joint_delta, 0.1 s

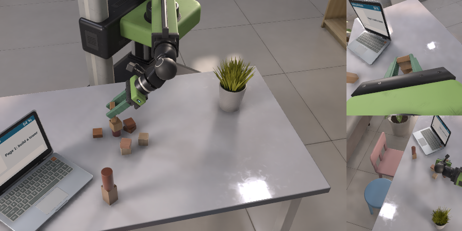R joints 56 8 -49 -87 87, 194 -557 620, -59 -47 -66, -62 78 0, 34. Torso joints 289. Camera 931 -1381 1622, -37 63 -68, 85 53 3

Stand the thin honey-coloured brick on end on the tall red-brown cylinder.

R499500498500500466 T526
